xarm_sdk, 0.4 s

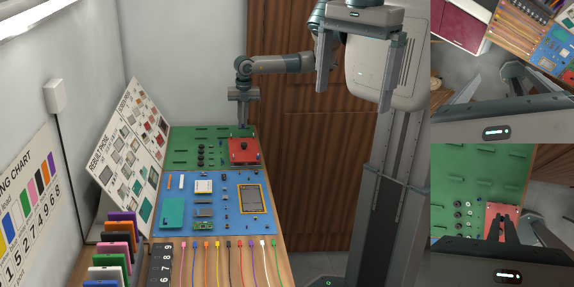R 87 -616 107, 1 0 -100, -80 60 -1, 12. L 499 152 563, 0 0 -100, 0 -100 0, 128. Base. Camera 1152 577 843, -54 -70 -46, -79 62 -2
right.set_servo_cartesian([86.5, -615.8, 107.4, -179.6, 0.0, -127.0])
right.set_gripper_position(79)
left.set_servo_cartesian([498.6, 152.4, 562.6, -180.0, 0.1, 0.1])
left.set_gripper_position(850)
base.move(0.0, 0.0, 0.0)

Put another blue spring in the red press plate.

right.set_servo_cartesian([37.4, -599.7, 89.1, -179.8, -0.2, -127.0])
right.set_gripper_position(0)
left.set_servo_cartesian([499.8, 153.0, 562.0, -180.0, 0.1, 0.1])
base.move(0.0, -0.1, 0.0)
